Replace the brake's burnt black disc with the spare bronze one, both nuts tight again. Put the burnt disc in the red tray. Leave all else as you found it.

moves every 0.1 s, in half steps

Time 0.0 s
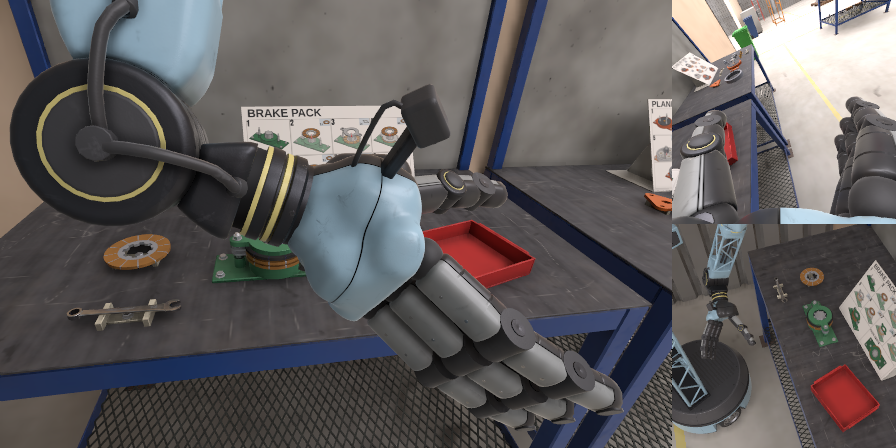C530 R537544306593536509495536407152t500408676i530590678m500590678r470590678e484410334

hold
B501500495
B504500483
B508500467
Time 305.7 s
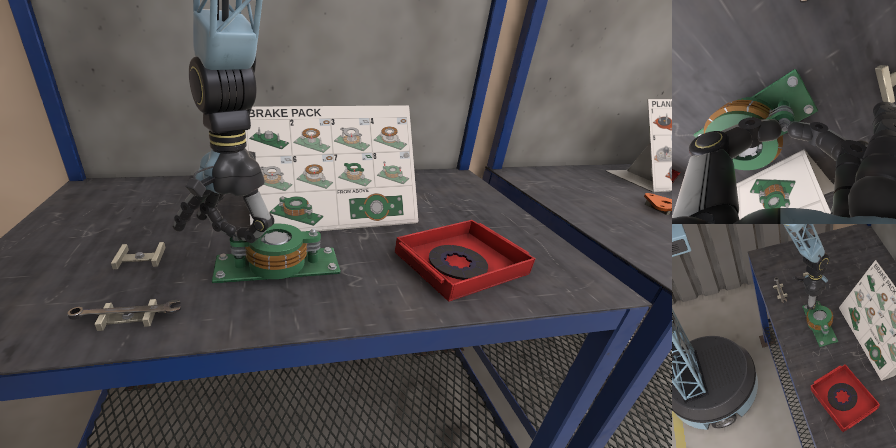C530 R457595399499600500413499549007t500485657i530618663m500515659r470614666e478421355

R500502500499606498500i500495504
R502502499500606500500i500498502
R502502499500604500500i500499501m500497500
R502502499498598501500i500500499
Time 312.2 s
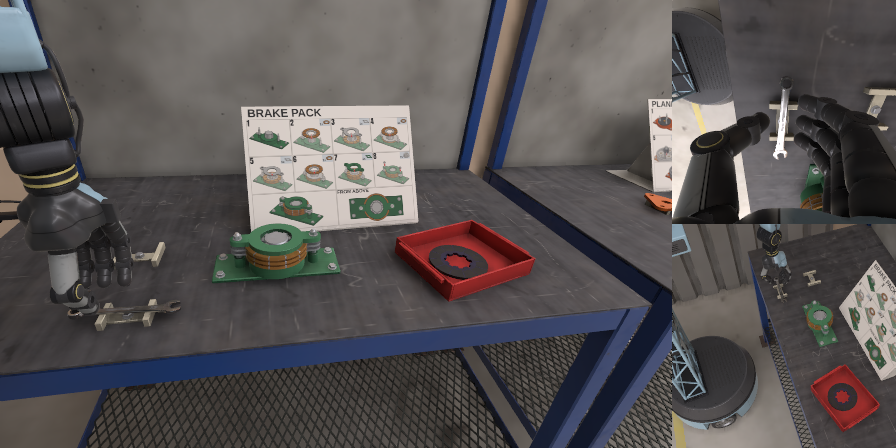C530 R412597360499600506482494598034t500469675i530526678m500526678r470526678e399413358

R500506500t500505500i500495500m500495500r500495500
R498508501t500508500m500495500r500495500
R498510501t500509500i500495500m500495500r500495500
R498512501t500504500i500495500m500496500r500496500
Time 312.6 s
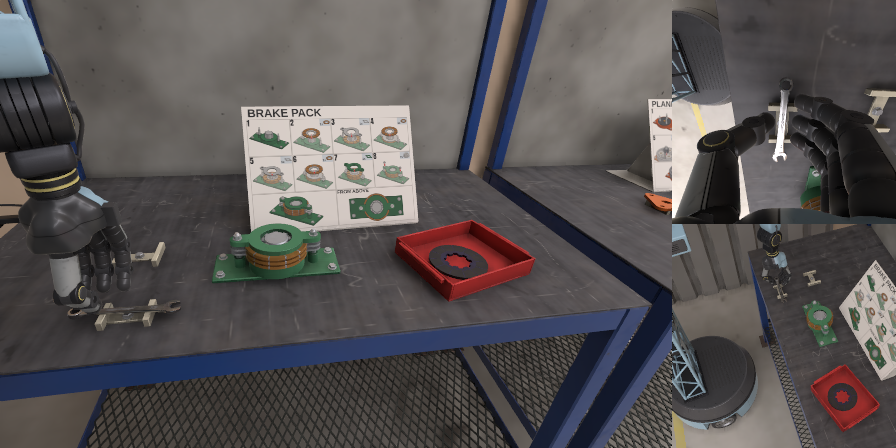C530 R411598360499600506482494598020t500477675i530521678m500520678r470520678e398414359

R500512500t500504500
R498512501500502500500t500502499i500499499m500498499r500498499
R498510501t500500501i500499500m500499500r500499500
R498510501t500499500i500501500
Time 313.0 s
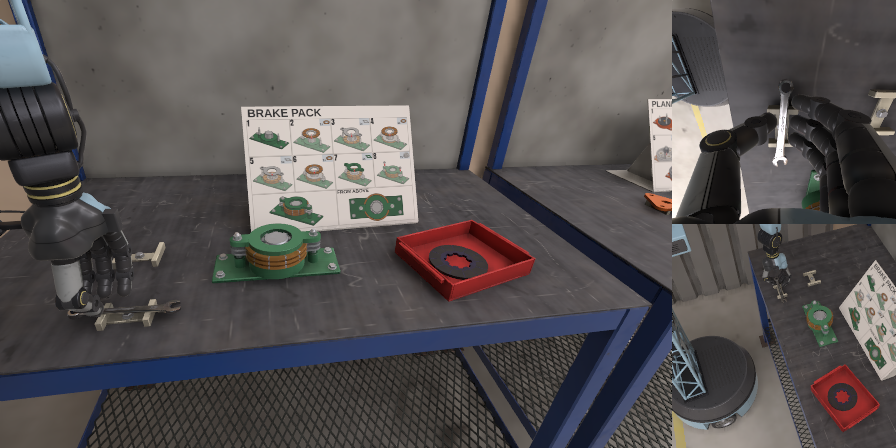C530 R411601361499600506483494598017t500478676i530518678m500518678r470518678e398417360

R499510503t500504499i500498500m500498500r500498500
R498510501t500501500i500500501m500500501r500500501
R500508500t500501500i500500501m500499500r500499500
R500506500t500500501m500501500r500501500
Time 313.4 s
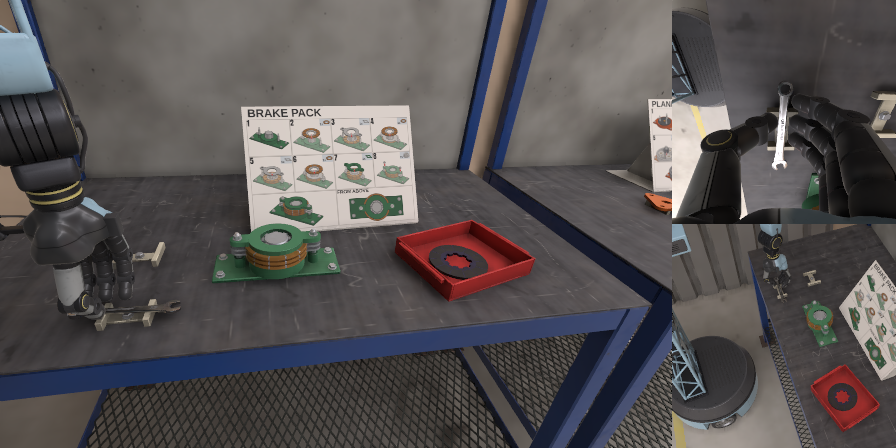C530 R411603361499600506483494598015t500479675i530519679m500518678r470518678e397419360

R500506500
R500506500
R502506499
R500506500
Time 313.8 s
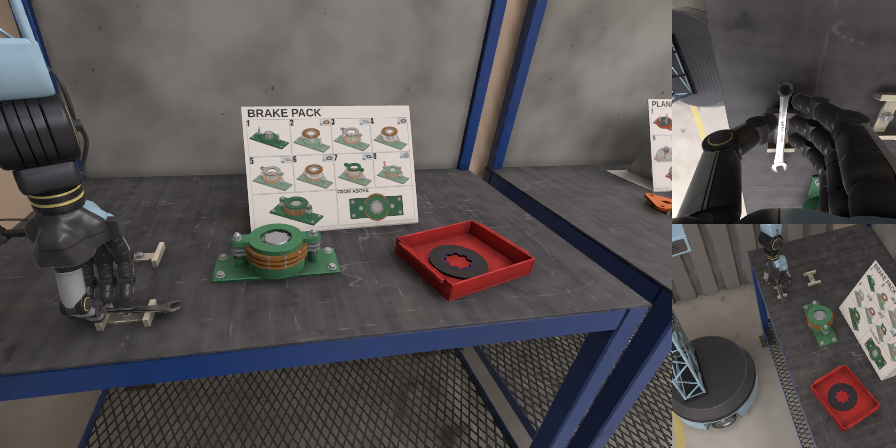C530 R411604361499600506483494598015t500480676i530519679m500518678r470518678e397420361

R500506500
R500500500
hold
hold
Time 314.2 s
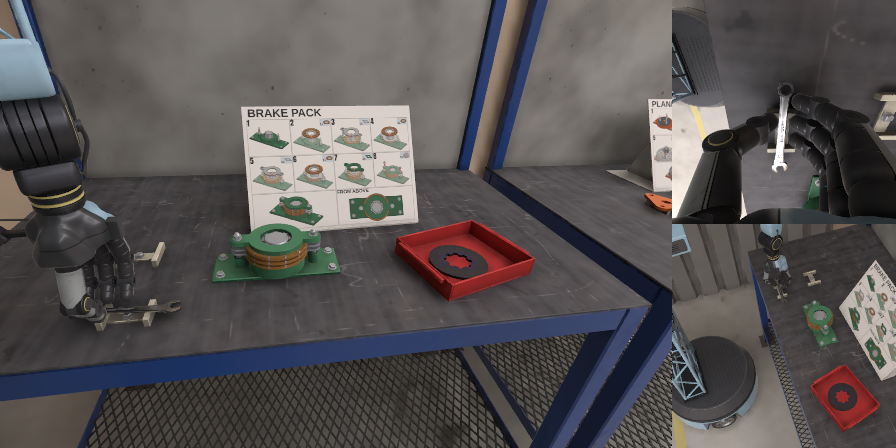C530 R411604361499600506483494598015t500480676i530519679m500518678r470518678e397420361

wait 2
Rt500499500
R503500501t500497500i500502500m500502500r500502500
R507498501t500494500i500503500m500504500r500504500
R514498501t500494500
R518500504t500497500
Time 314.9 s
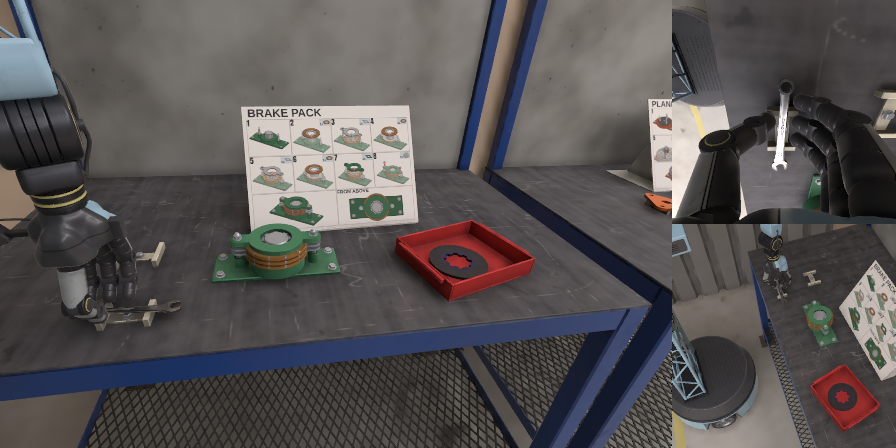C530 R412604361499600506483494598022t500476676i530521679m500521678r470521678e398420361

R518504504
R511510503t500501500
R504512500
R500512500
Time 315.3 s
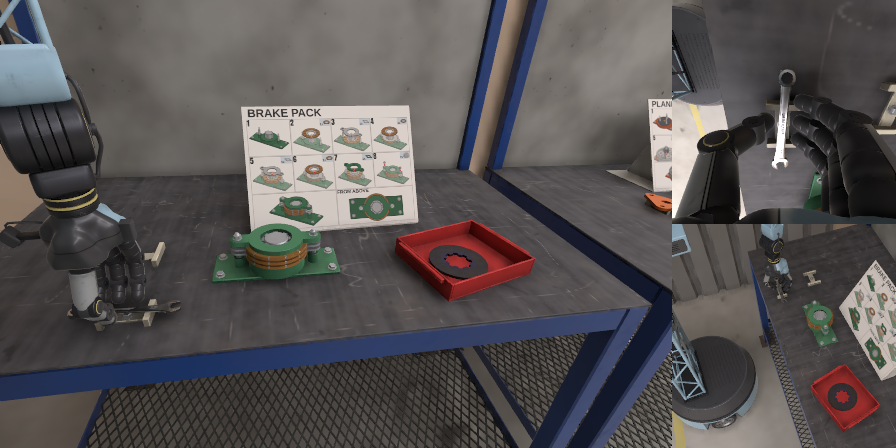C530 R415605361499600506483494598024t500475676i530521679m500522678r470522678e401422362

R500510500
R500508500
hold
Ri500501500
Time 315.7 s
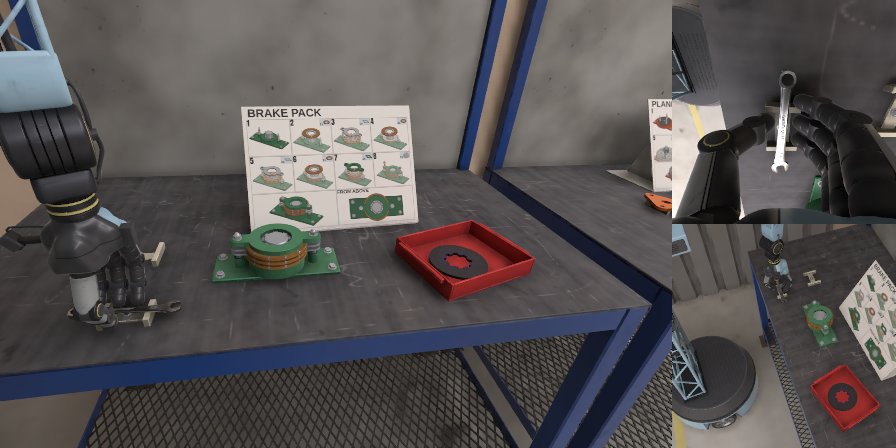C530 R415607361499600506482494598023t500476676i530521678m500522678r470522678e400423362

hold
Ri500502500
hold
Ri500500499m500499500r500499500
R500500500t500504500i500496500m500495500r500496500
Rt500505500r500495500
Rt500505500m500494500r500495500
Rt500505500i500495500m500494500r500495500
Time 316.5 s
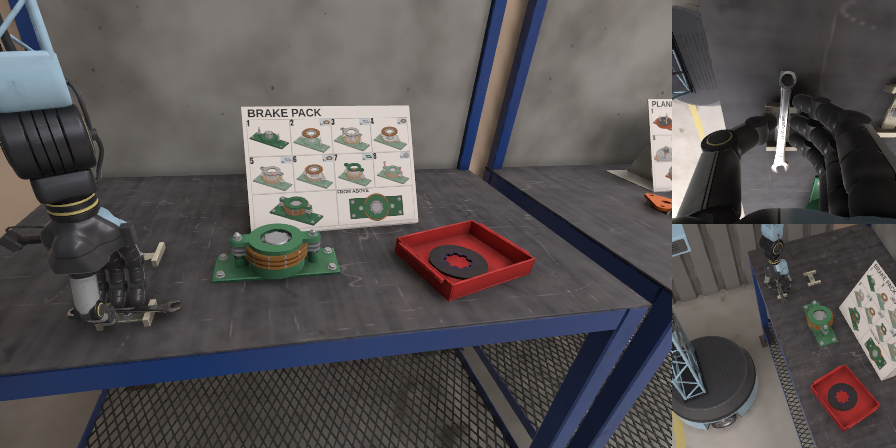C530 R415607361499600506482494598015t500479676i530519678m500517678r470518678e400423362

Rt500505500i500495500m500494500r500495500
Rt500502500i500494500m500498500r500495500
Rt500499500i500494500r500494500
Ri500494499m500500499r500500499
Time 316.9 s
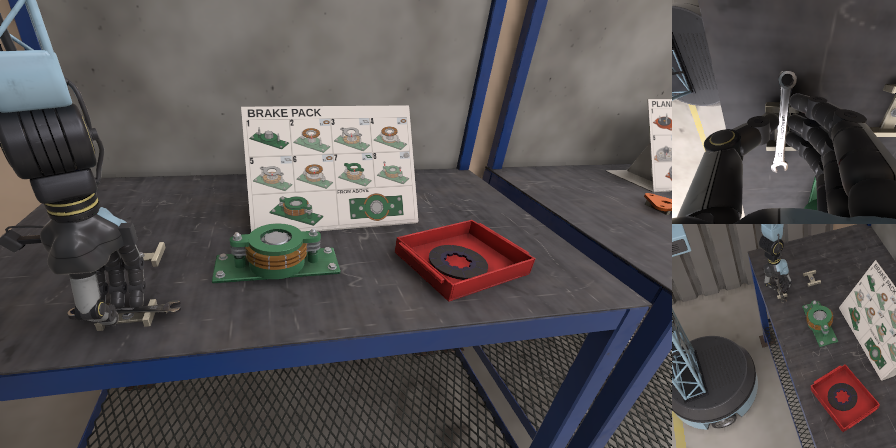C530 R415607361499600506482494598011t500481676i530516679m500515679r470513679e400423362

Rt500508497i500496498m500495498r500497498
Rt500518492i500493496m500490496r500493496
Rt500526488i500489495m500486495r500487495
Rt500525488i500487495r500487495
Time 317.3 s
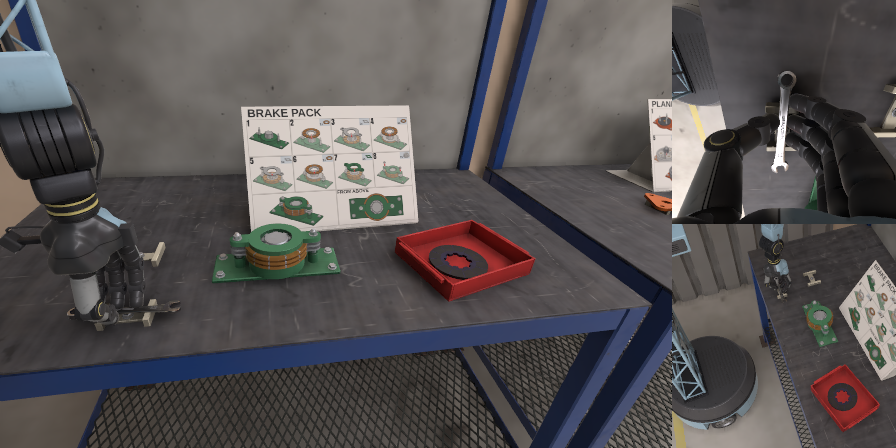C530 R415607361499600506483494598007t500483675i530514678m500513678r470513678e400423362

Rt500523489
Rt500518492i500490496m500489495r500490496
Rt500517493i500491497m500489496r500491497e492502498
Re479504496
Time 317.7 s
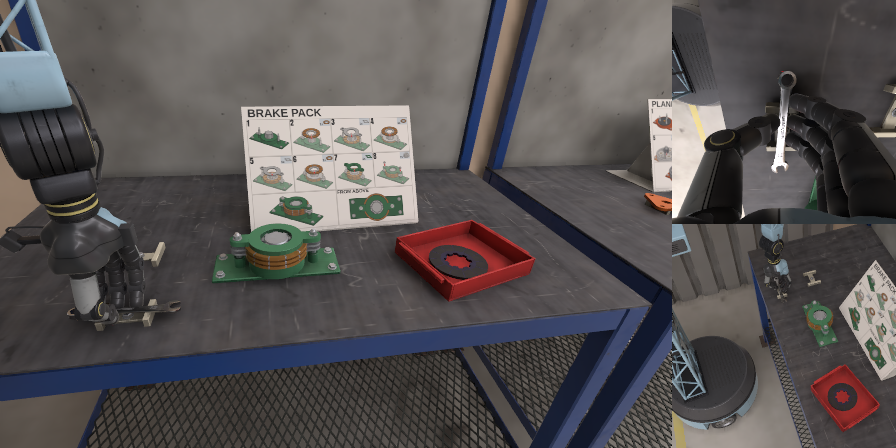C530 R415607361499600506483494598007t500483675i530514678m500513678r470513678e400423362

Re471504493
Re466506492
Re463508491
Ri500491496r500490496e460508490
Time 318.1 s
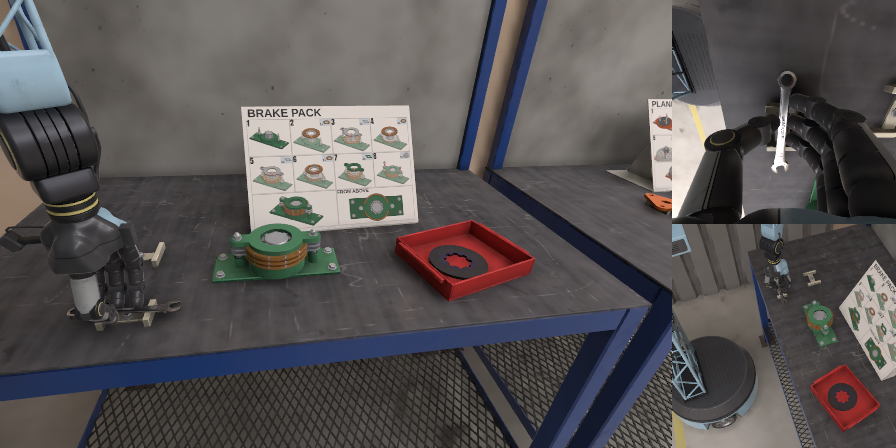C530 R415607361499600506482494598007t500483675i530514678m500514678r470513678e393424361

Rt500517493e456510488
Re455512486
Re453512485
Re453514485
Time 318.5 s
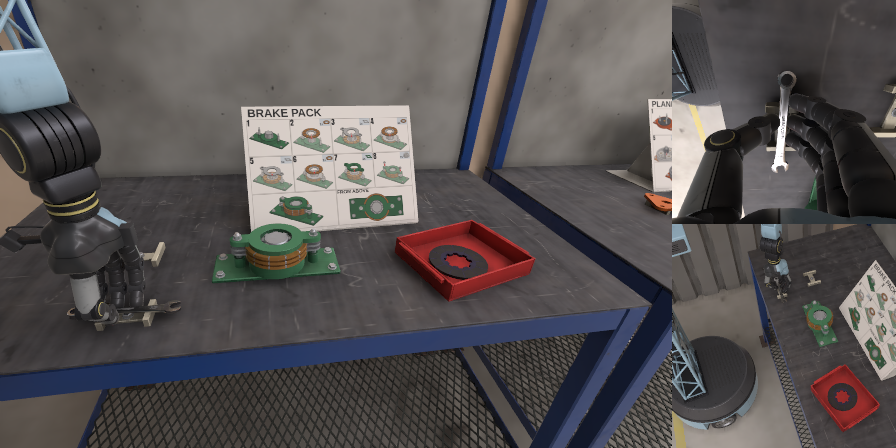C530 R415607361499600506483494598007t500483675i530514678m500513678r470513678e385426358

R502502499e450516485
R502502499e445522480
R502498499t500518492m500488495e447518479
R502488499500500500500t500520491i500490496m500487495r500489496e469498485
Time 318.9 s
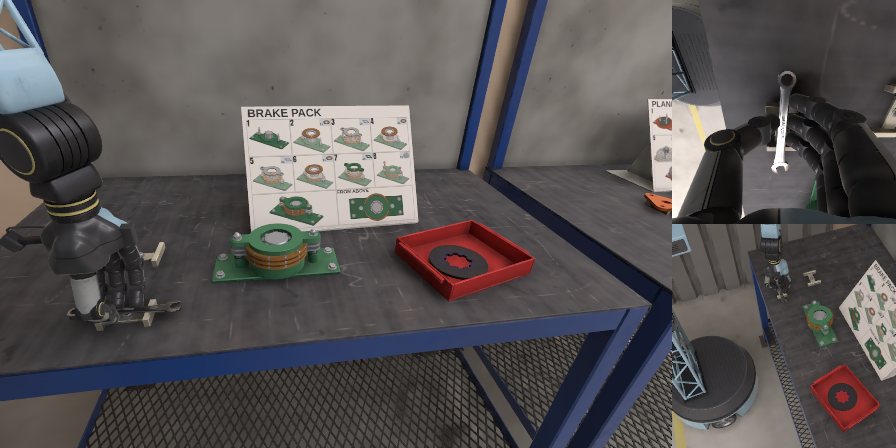C530 R415607361499600506482494598007t500483675i530514678m500513678r470513678e375429355

R503476501t500523490i500488496m500486494r500487495e490480490
R501460502t500517493i500491497m500489495r500490496
R500444500i500492497
R500424500t500519492i500490496m500487495r500489496
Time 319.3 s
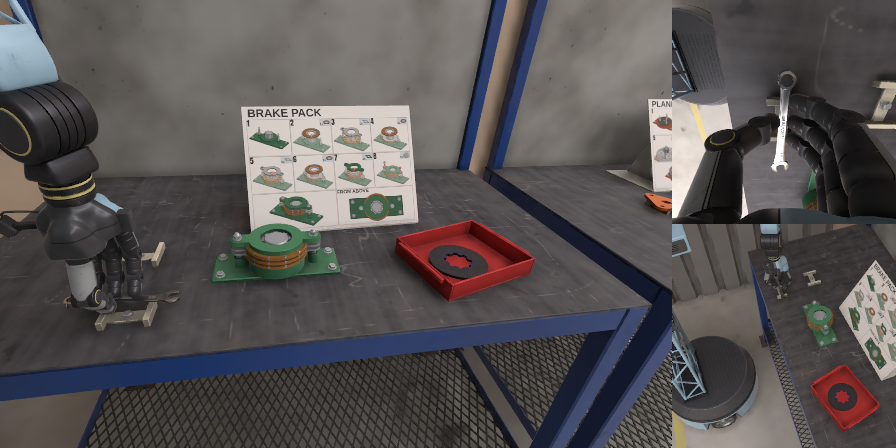C530 R415599361499600506483494598007t500483676i530514678m500513678r470513678e375422352

R506420503500496500500t500522490i500489495m500486494r500488495e537410484
R525434516500488500500t500524489i500488495m500485494r500487495e549428493
R547458526497480499500e562456509
R566482541496470497500e572482522
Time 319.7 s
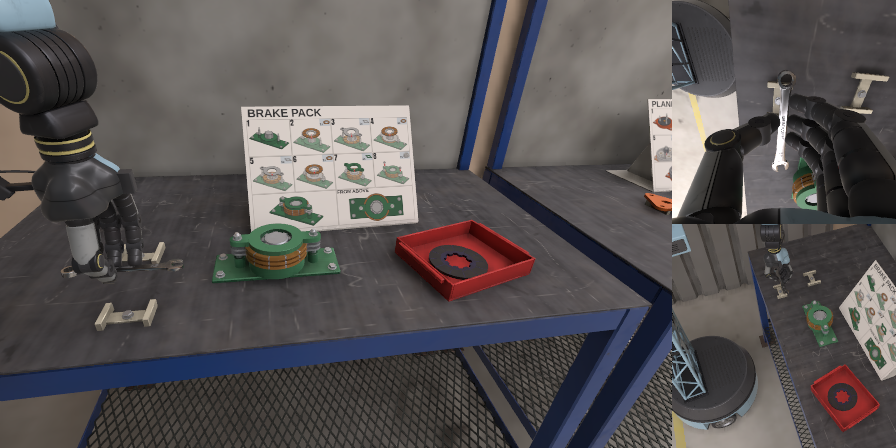C530 R419586364499600506475494597007t500483676i530514678m500513678r470513678e383408351

R580494549496464497500e575498527
R586500550497460499500e566512527
R586500550497460499500
R586500550497462499500
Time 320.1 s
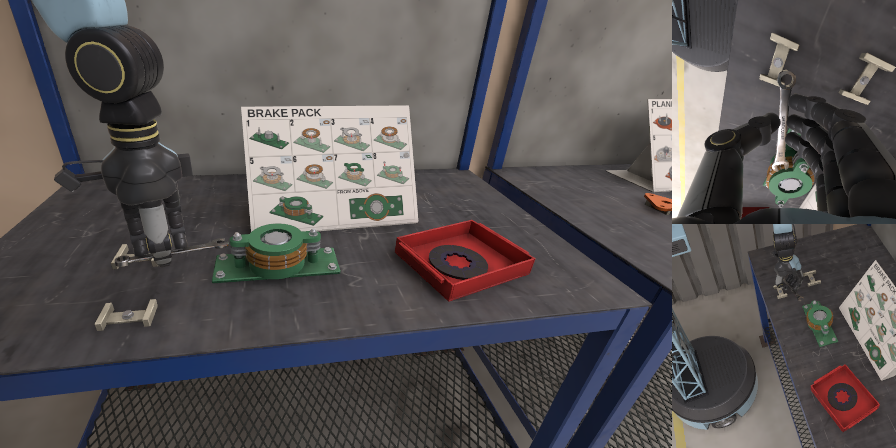C530 R436586374498600503450496587007t500483676i530514678m500513678r470513678e397409356

R584500551499462498500
R584500551499462498500
R583500550498460497500
R583500550498462497500
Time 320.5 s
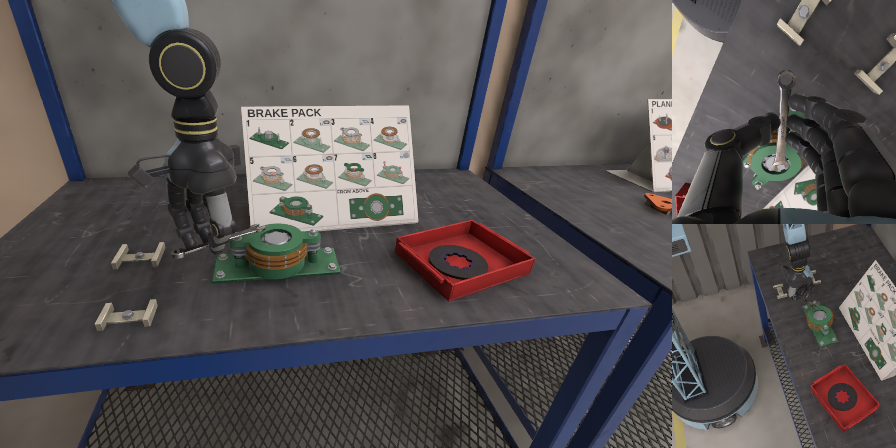C530 R453586384499600501429498570007t500483676i530514678m500513678r470513678e405414360

R577500546499464498500
R564500537501472497500
R545498527502472499500
R521498513502450499500
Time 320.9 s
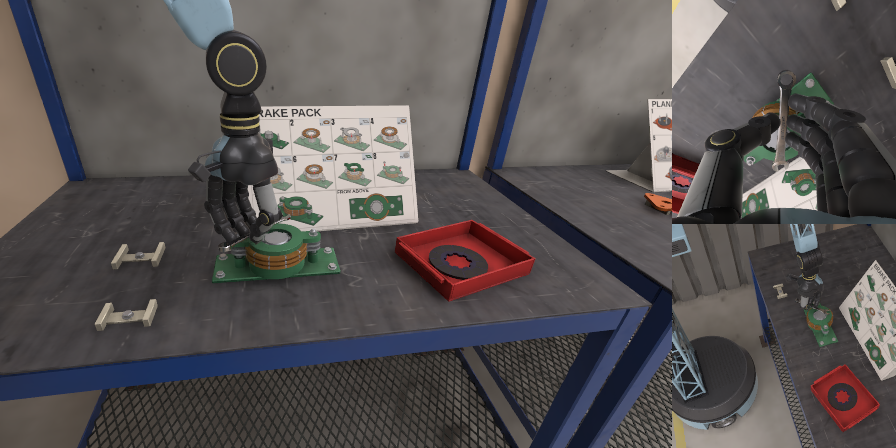C530 R466586391500600500415500552007t500483676i530514678m500513678r470513678e411419363

R507498505502424499500
R500500500502408499500e540480498
R499500498500404500500e546478497
R498498501500402500500t500523489i500489496m500484493r500486494
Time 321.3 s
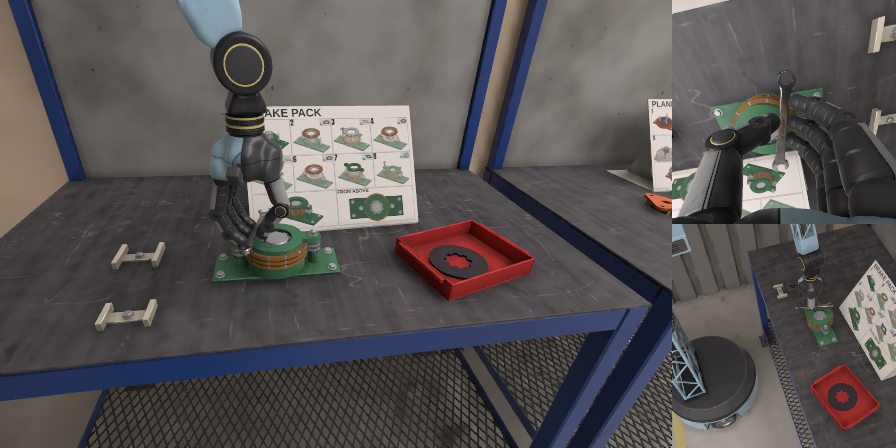C530 R467586392500600500400500495007t500483676i530514678m500513678r470513678e419415363

R499498503500400500500e550478495
R500498500500398500500
R500498500500398500500
R500498500501398502500
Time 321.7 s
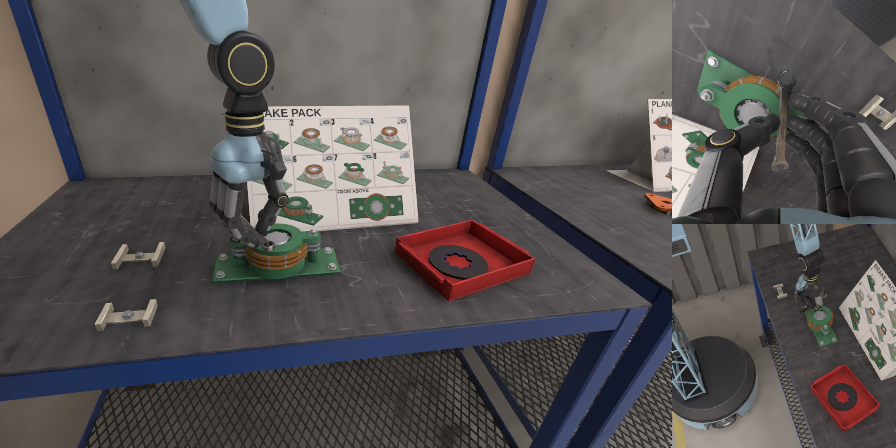C530 R467586392500600500428500431007t500483676i530514678m500513678r470513678e428411362

R500498500501400502500e562486493
R516500507500424500500
R534498520500454500500
R553500532498470501500
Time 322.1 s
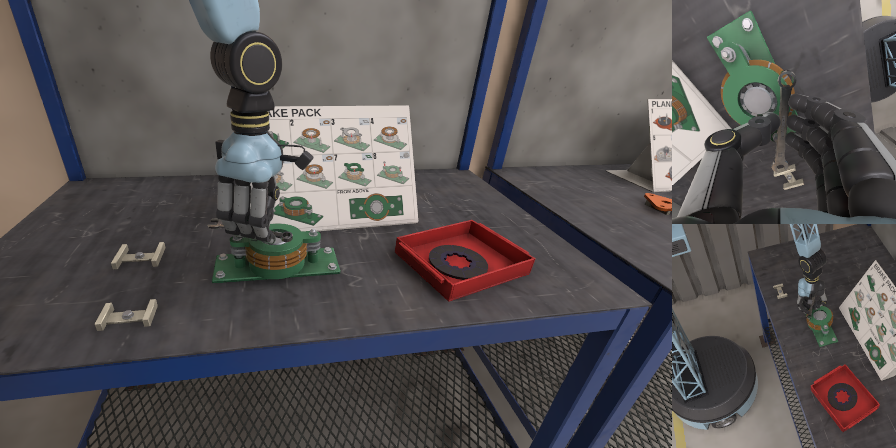C530 R470586394500600499474499403007t500483676i530514678m500513678r470513678e437410361

R569500541498468501500
R578502545497464499500e520536512
R582500548497464499500e519540513
R578500548497462499500e511548515
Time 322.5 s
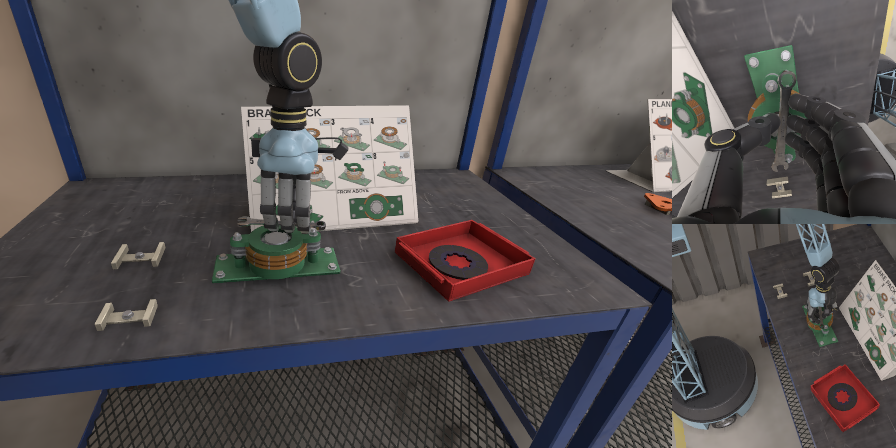C530 R485586403500600497498497400007t500483676i530514678m500513678r470513678e442417363

R582500548497462499500e519548513
R582500548497462499500e515556515
R583498550497462499500
R579500550497462499500e528556509
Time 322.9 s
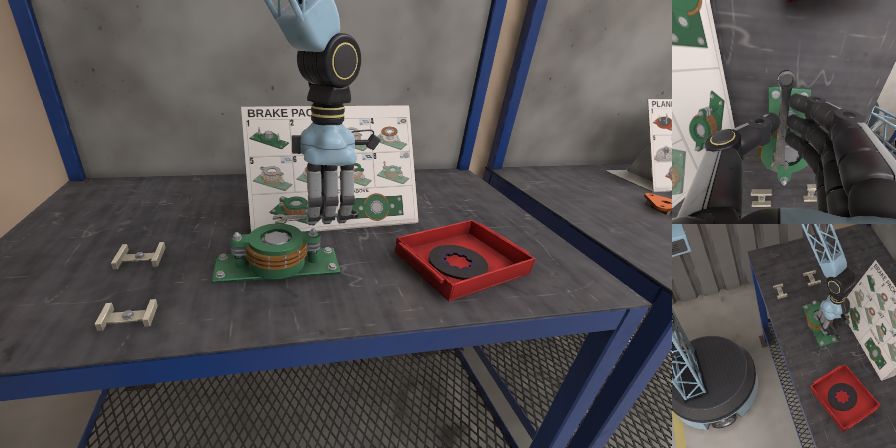C530 R501586412501600494525494403007t500483676i530514678m500513678r470513678e446428366

R579500547499464498500e527556508
R574506541499466498500e527560508
R564512535499470498500e523564508
R542524525499480498500
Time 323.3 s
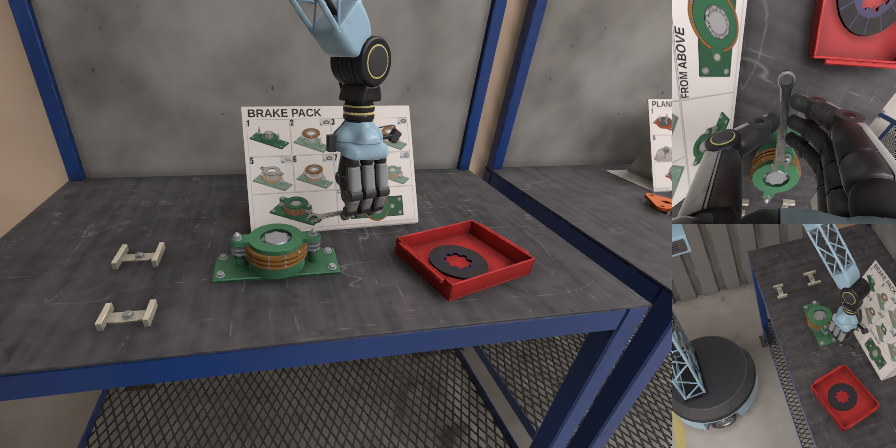C530 R516587421503600492547492412007t500483676i530514678m500513678r470513678e451440367

R521534513500490500500
R506526503
R502512499502500499500
hold
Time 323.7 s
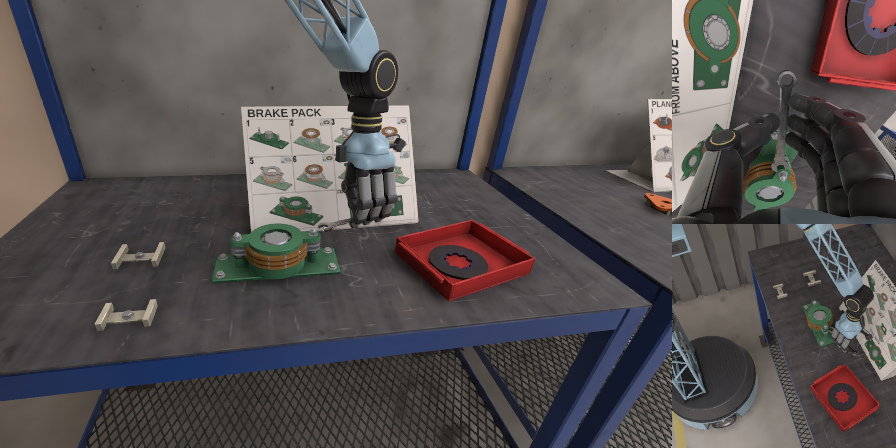C530 R519592423504600492551492415007t500483676i530514678m500513678r470513678e453447368

hold
hold
R500498500
hold
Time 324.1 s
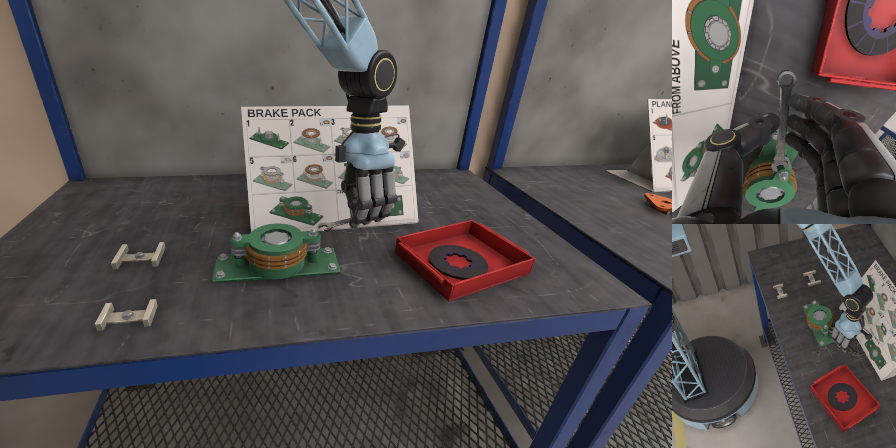C530 R519592423504600493551492414007t500483676i530514678m500513678r470513678e453446368

hold
hold
R496482497
R486466492500504500500
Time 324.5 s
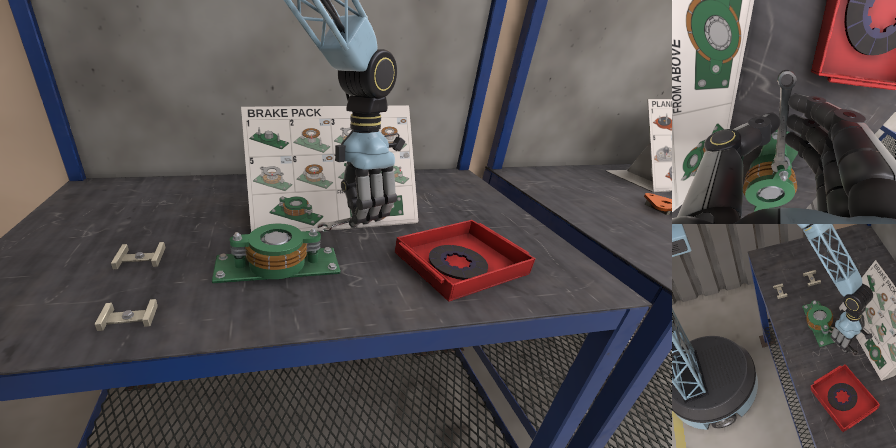C530 R519591423504600493551492414007t500483676i530514678m500513678r470513678e453445368

R465466478502516499500
R443482463503528501500
R427492456503534501500
R422496455503536501500
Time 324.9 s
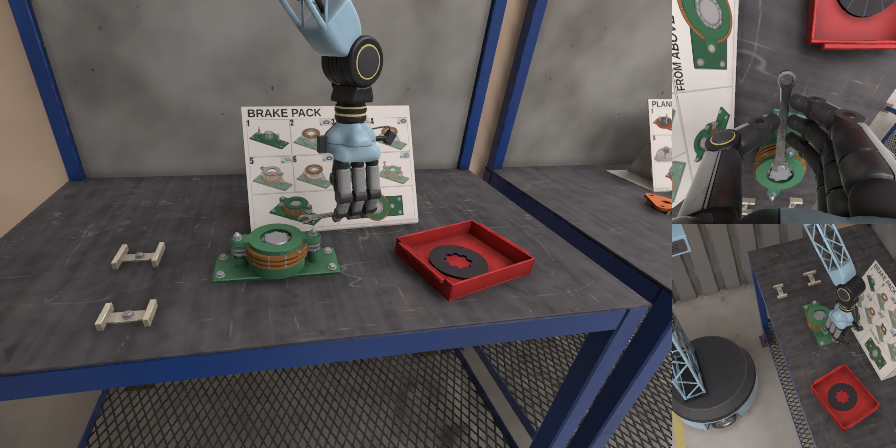C530 R509586417503600495537494407007t500483676i530514678m500513678r470513678e444435368

R418500452503538501500
R420500451501538502500
R421498450501538502500
R420498451503536501500e452462492
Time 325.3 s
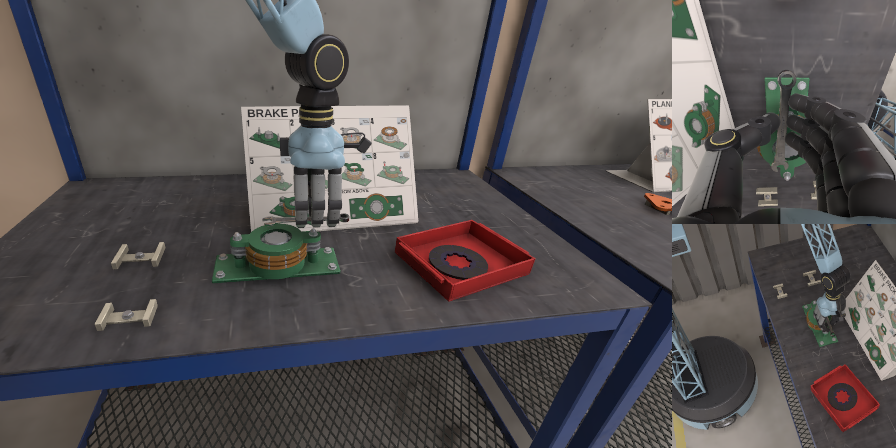C530 R493586407501600496511496401007t500483675i530514678m500513678r470513678e433427367

R418498452503536501500e453460490
R420500451503538501500e456466491
R423500454503536501500e457468490
R427500456500534500500e462472489
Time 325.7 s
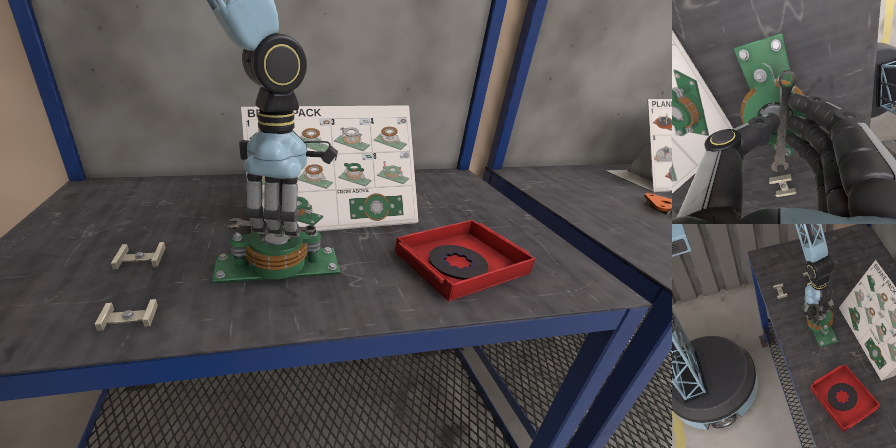C530 R479586399501600499488499401007t500483675i530514678m500513678r470513678e424419365

R441498464500528500500e469476490
R458498473501526502500e475486493
R478500485501548502500e471500498
R493500495500576500500e462514501
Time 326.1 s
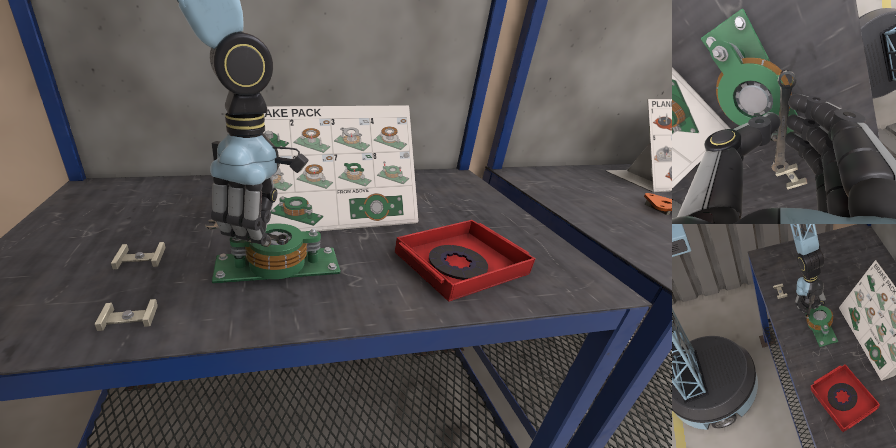C530 R467586392500600500461500408007t500483675i530514678m500513678r470513678e419416363

R497500499498592501500
R500500500500594500500
R502500499500592500500
R502500499500592500500
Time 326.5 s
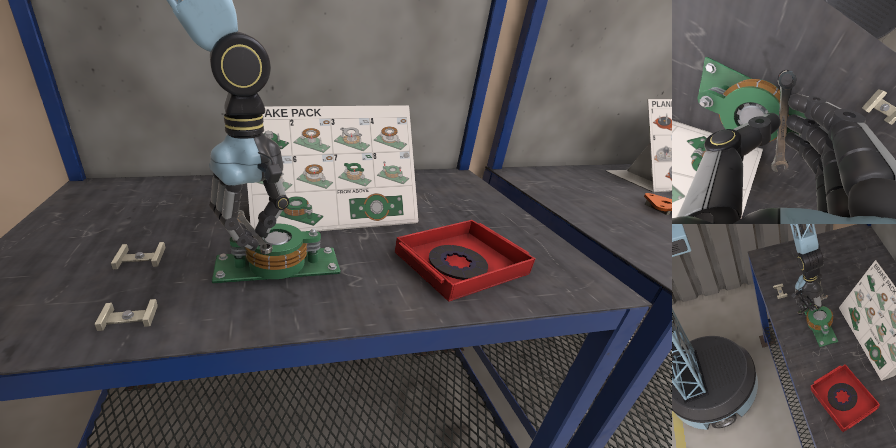C530 R467586392500600500413500450007t500483675i530514678m500513678r470513678e410420363

R500500500500590500500
R500500500500588500500
R500500500500588500500
R500498500500588500500
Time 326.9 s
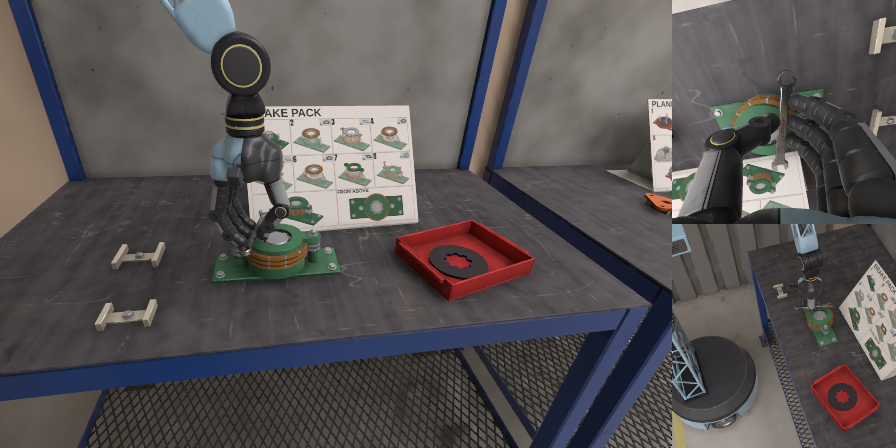C530 R467586392500600500401500511007t500483675i530514678m500513678r470513678e404424363

R498500497499586498500e462524498
R482500489500566500500
R462500478501542502500
R440498463503532501500
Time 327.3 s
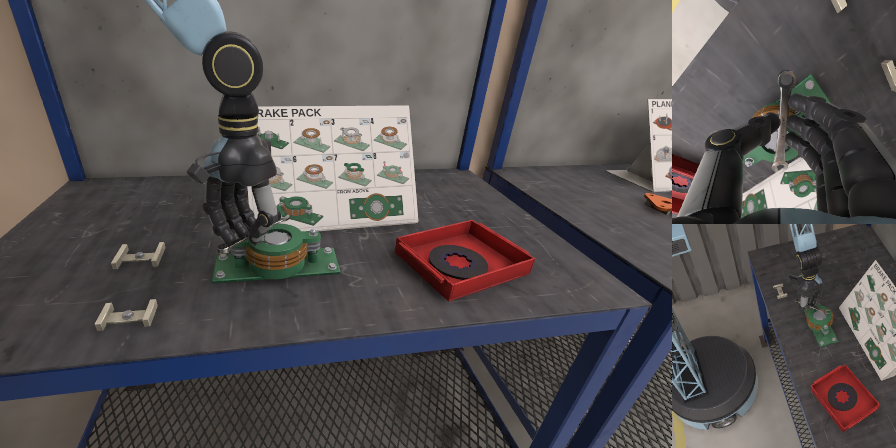C530 R464586390500600500417500555007t500483675i530514678m500513678r470513678e397426362

R425498453503534501500t500522490i500490496m500483492r500485493
R414498449503538501500
R411500447501540502500
R415500447501540502500e445476471
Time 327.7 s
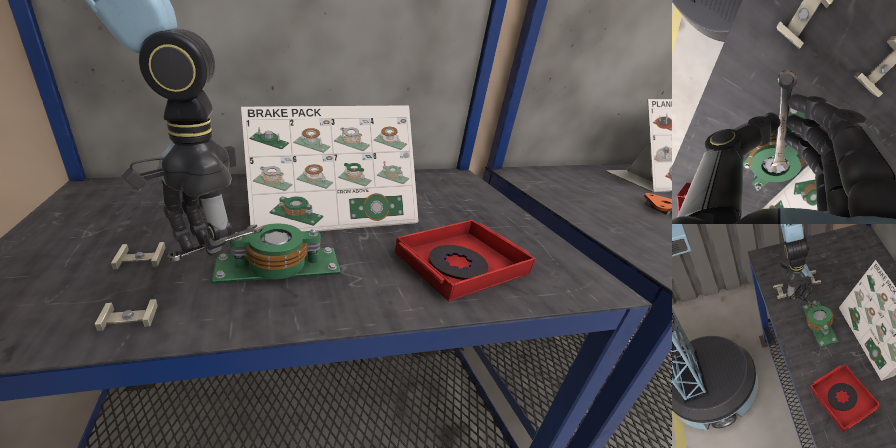C530 R447586380499600502434498575007t500483676i530514678m500513678r470512678e388420358

R415500447501540502500e447478470
R413498448501540502500e450476468
R413498448501540502500
R415500447502540503500
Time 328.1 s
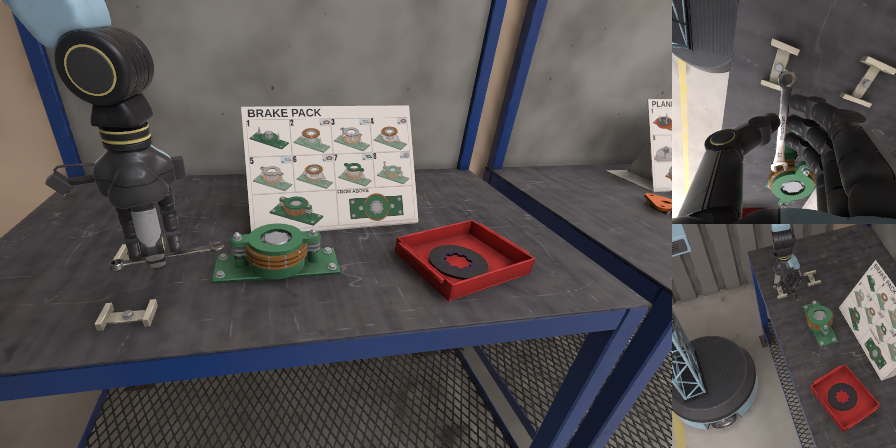C530 R430586370499600504458496591007t500483676i530514678m500513678r470512678e377415351

R416502449502538503500
R433516458501530502500e455502477
R455530473500520500500
R479552487500510500500
